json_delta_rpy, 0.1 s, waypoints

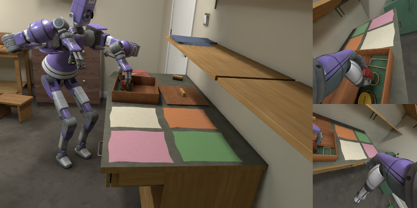R 515 -294 223, 0 0 -100, 100 0 0, 96, tips 15 -12 123, 21 106 124, 4 106 125, -13 107 122. L 597 -6 94, 0 1 -100, -100 8 0, 31, tips 15 -23 124, 23 -69 125, 7 -70 126, -10 -43 56. Base. Camera 1690 -1075 585, -56 73 -38, 77 64 9

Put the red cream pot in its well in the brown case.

{"right": {"position": {"x": 0.4, "y": 0.2, "z": -0.9}, "thumb": {"thumb_x": -0.1, "thumb_y": 0.1, "thumb_z": 0.0}, "index": {"index_x": 0.0, "index_y": -0.1, "index_z": 0.0}, "middle": {"middle_x": 0.0, "middle_y": -0.1, "middle_z": 0.0}, "ring": {"ring_x": 0.0, "ring_y": -0.1, "ring_z": 0.0}}, "left": {"position": {"x": 0.3, "y": 0.2, "z": -23.7}, "rotation": {"roll": -0.2, "pitch": 0.0, "yaw": 0.4}, "grip": 0.17, "thumb": {"thumb_x": 0.6, "thumb_y": -13.7, "thumb_z": -3.1}, "index": {"index_x": -0.8, "index_y": 6.0, "index_z": -1.2}, "middle": {"middle_x": -0.2, "middle_y": 8.0, "middle_z": -2.3}, "ring": {"ring_x": 0.0, "ring_y": 0.4, "ring_z": 0.2}}, "base": {"forward": 0.3, "left": -0.4, "turn_left": 0.0}}
